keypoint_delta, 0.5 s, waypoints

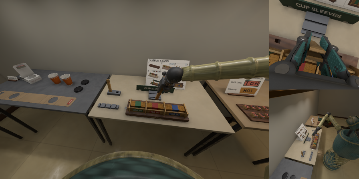R 205 462 525, -5 88 48, 99 12 -12, 23. Base. Camera 1444, 0 66 75, 100 0 0

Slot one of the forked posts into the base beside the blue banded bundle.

R614506454517495508472491514 B500500500
